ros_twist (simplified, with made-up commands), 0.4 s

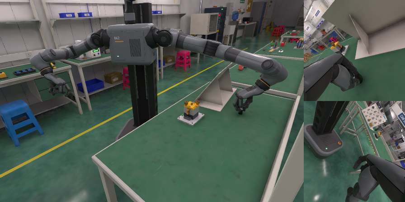R 400 -366 761, 24 -11 -96, -16 98 -15, 36, tips 17 10 114, 27 82 115, 6 44 74, -13 40 67. L 300 663 718, -1 0 -100, -14 99 0, 6, tips 16 -34 124, 24 -57 125, 6 -57 124, -13 -40 60. Base. Camera 1133 427 1163, -85 -25 -46, -25 97 -5

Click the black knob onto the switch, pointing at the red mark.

right_twist: {linear: {x: 0.000, y: 0.000, z: 0.000}, angular: {x: 0.00, y: 0.00, z: 0.00}}
right_gripper: {position: 0.036}
right_thumb: {thumb_x: 0.000, thumb_y: 0.000, thumb_z: 0.000}
right_index: {index_x: 0.000, index_y: 0.000, index_z: 0.000}
right_middle: {middle_x: 0.000, middle_y: 0.000, middle_z: 0.000}
right_ring: {ring_x: 0.000, ring_y: 0.000, ring_z: 0.000}
left_twist: {linear: {x: 0.020, y: -0.061, z: 0.094}, angular: {x: 0.10, y: -0.12, z: 0.26}}
left_gripper: {position: 0.000}
left_thumb: {thumb_x: 0.000, thumb_y: 0.000, thumb_z: 0.000}
left_index: {index_x: 0.000, index_y: 0.000, index_z: 0.000}
left_middle: {middle_x: 0.000, middle_y: 0.000, middle_z: 0.000}
left_ring: {ring_x: 0.000, ring_y: -0.001, ring_z: -0.004}
cmd_vel: {linear: {x: 0.000, y: 0.000}, angular: {z: 0.000}}
